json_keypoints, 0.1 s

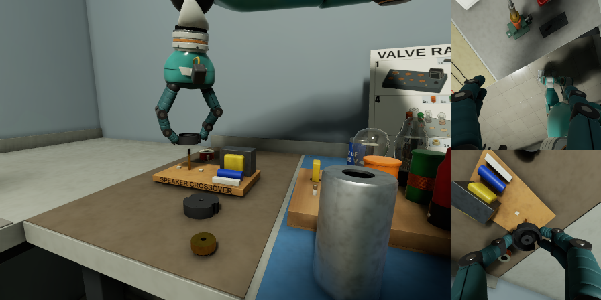R 565 -239 91, 19 -3 -98, 22 98 1, 42, tips 0 -30 145, 12 29 147, -12 30 147. L 342 360 293, 0 0 -100, 0 -100 0, 126, tips 0 75 145, 12 -74 147, -12 -74 147. Base. Head -34 12. Camera 168 -53 149, 81 -55 -21, -57 -82 0
{"right": {"points": [542.6, -234.6, 208.6, 558.6, -268.8, 90.5, 572.3, -208.2, 91.2], "thumb": [0.0, -29.6, 145.1], "index": [11.5, 29.3, 146.7], "middle": [-11.5, 30.0, 146.6]}, "left": {"points": [342.3, 360.4, 413.4, 342.6, 287.4, 293.3, 342.3, 433.5, 293.4], "thumb": [0.0, 75.1, 145.4], "index": [11.5, -74.1, 146.5], "middle": [-11.5, -74.1, 146.5]}, "base": [0.0, 0.0, 0.000], "head": [-0.601, 0.210]}

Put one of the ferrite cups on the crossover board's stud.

{"right": {"points": [538.7, -233.9, 204.2, 556.4, -260.9, 86.2, 566.7, -214.3, 86.7], "thumb": [0.0, -16.9, 141.7], "index": [11.5, 18.6, 144.5], "middle": [-11.5, 19.2, 144.5]}, "left": {"points": [342.2, 360.3, 413.4, 342.4, 287.4, 293.4, 342.2, 433.5, 293.5]}, "base": [-0.1, -0.1, 0.000]}
